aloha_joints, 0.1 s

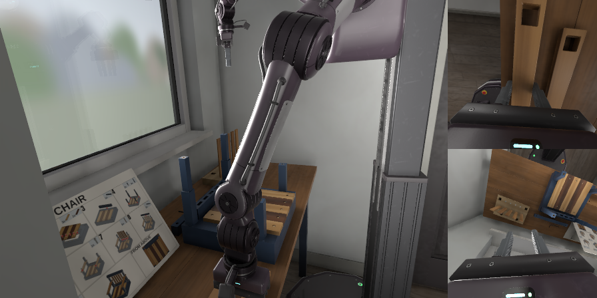R joints 135 38 -130 97 -77 33 126, 506 -238 575, 0 0 -100, -25 97 0, 40. L joints 43 53 -119 54 -19 8 7, 309 496 30, 0 0 -100, 99 -15 0, 42. Torso joints 946. Base. Camera 190 931 546, 29 -91 -29, -96 -28 -7
[0.758, 0.925, -2.070, 0.940, -0.331, 0.141, 0.114, 0.38, 2.359, 0.655, -2.273, 1.693, -1.339, 0.572, 2.207, 0.36, 0.946, 0.000, 0.000, 0.000]

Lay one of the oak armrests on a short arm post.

[0.843, 1.042, -2.070, 1.112, -0.388, 0.082, 0.084, 0.29, 2.360, 0.656, -2.273, 1.695, -1.340, 0.572, 2.207, 0.36, 0.946, 0.000, 0.000, 0.000]
